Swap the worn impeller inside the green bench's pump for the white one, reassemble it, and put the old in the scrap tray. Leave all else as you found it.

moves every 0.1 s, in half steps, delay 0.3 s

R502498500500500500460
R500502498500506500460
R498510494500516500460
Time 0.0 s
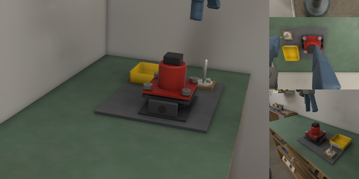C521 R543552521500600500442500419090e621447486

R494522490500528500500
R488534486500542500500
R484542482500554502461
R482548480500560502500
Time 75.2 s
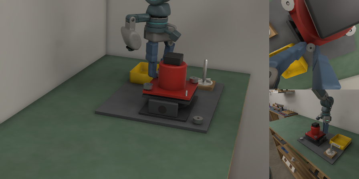C521 R518602547500600500419500442024e585480510

R502498492500484500500
R498498502500540500500
R496498510500584500500
R496498514500604500500
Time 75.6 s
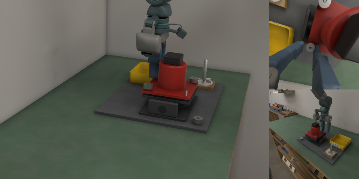C521 R519602544500600500471500404034e586479508

R498498514500606500500
R500496514500606500500
R504496516500606502500
R508498514500606502500
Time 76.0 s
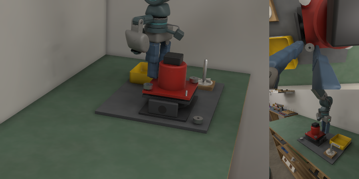C521 R517602546500600500430500429034e585480509

R510498512500598500466
R510496506500562500500
R510498500500516500500
R504496494500460500500
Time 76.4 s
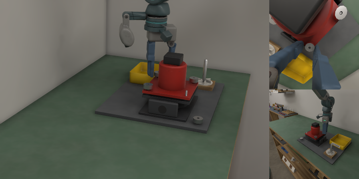C521 R518602549500600500400500500034e585481511

R498496490500416500500
R498496488502396500500
R500496486500392500500
R502498486500394500500
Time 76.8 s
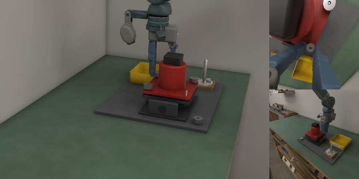C521 R519602550500600500401500515025e586481511

R504498488500394500500
R506498488500394500500
R506498488500400498510
R504498490502438498500
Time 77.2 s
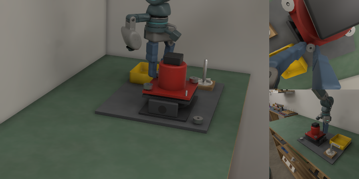C521 R518602547499600500419499442024e585480510

R502498494500484500500
R498496500500540500500
R496496508500584500500
R496498512500604500500
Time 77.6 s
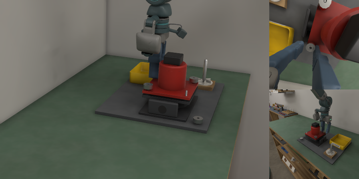C521 R519602544500600500471500404034e585479509

R498498516500606500500
R500496516500606500500
R504496514500606500500
R508498512500606500500
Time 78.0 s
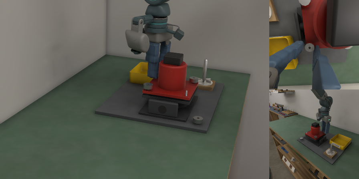C521 R518602546500600500430500429034e585480509

R510498512502598502466
R510498508502562502500
R510496500500516500500
R502496494500460500500
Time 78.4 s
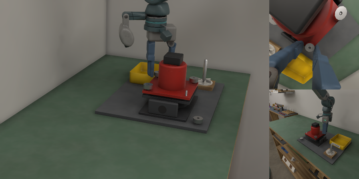C521 R518602549500600499400500500034e585481511

R498496490500416500500
R498496488500396500500
R500496486500394500500
R502496486500392500500
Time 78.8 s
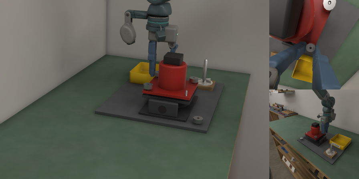C521 R519603550500600500401500515025e586481511

R504496486500392498500
R506496486500394498500
R508496488500402500510
R506496490500438500509
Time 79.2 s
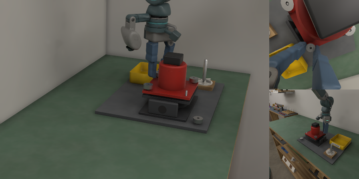C521 R518602547499600500419499442025e585480510

R502496494500484498500
R498498502500540498500
R494498508500584500500
R496498512500604500500
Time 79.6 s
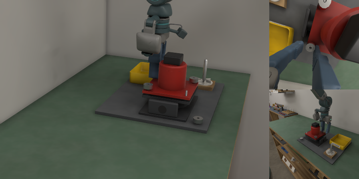C521 R519602544499600500471500404035e586479509

R500498514500606500500
R502496516500606500500
R504496516500606500500
R508498514500606500500
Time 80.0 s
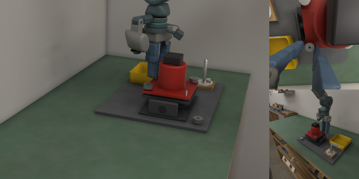C521 R517602546500600500429500429034e585480509

R508498512502598500500
R506496506502562500500
R504496502
R504498500500504502500
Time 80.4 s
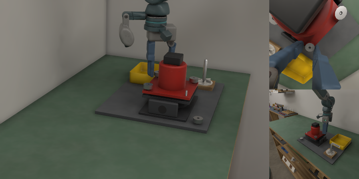C521 R518602549500600499400500500034e585481511

hold
hold
R504496498500498500466
R506496496500492500500
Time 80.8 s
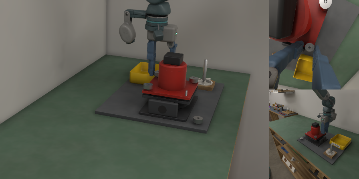C521 R518602550500600500404500528034e586481512

R504496494500456500500
R498498490500416500500
R498498486500396500500
R500498486500394498500
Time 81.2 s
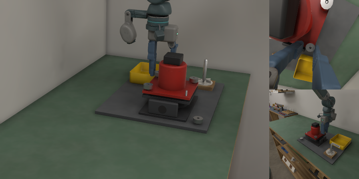C521 R519602550500600500403500525032e586481511

R502498486500394498500
R506498486500394500500
R508498486500394500500
R508498488502400500510
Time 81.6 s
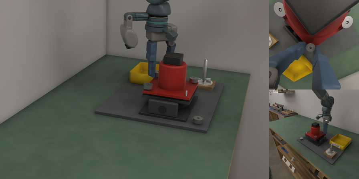C521 R518602548500600500409500459025e585480510

R506498490500436498509
R502498494500484498500
R498498500500542500500
R496498508500584500500
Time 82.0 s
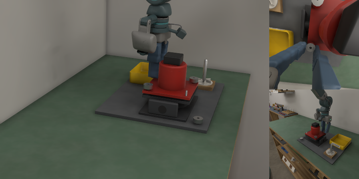C521 R518602545499600500463500407025e586479509

R496496514500602500500
R498498516500606500500
R502496514500606500500
R504496514500606500500
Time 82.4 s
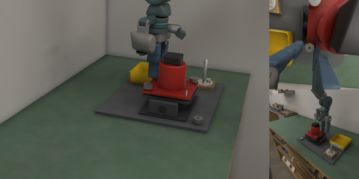C521 R518602545500600500445500417034e585480509

R506496514502606500500
R510498512502600500466
R510498506500562500500
R510498500500516500500
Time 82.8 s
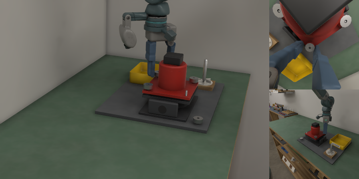C521 R517602548500600499402500480034e585481511

R502496494500460502500
R498496490500416500500
R498496488500396500500
R500496486500392500500
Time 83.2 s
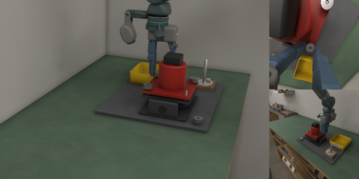C521 R519602550500600500403500526026e586481511

R502496486500392500500
R504496486500392500500
R506496488500392500500
R508496488500400500510
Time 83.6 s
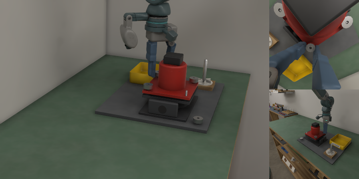C521 R518602548500600500409500459025e585480510

R506496490500438500509
R502496494500484500500
R498498502500540500500
R494498508500584500500
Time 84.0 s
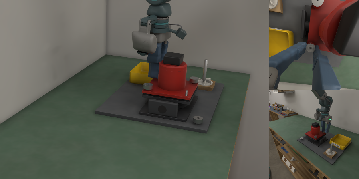C521 R519602545500600500464500407025e586479509

R496498512500604500500
R498498514500606500500
R502498516500606500500
R504496516500606500500
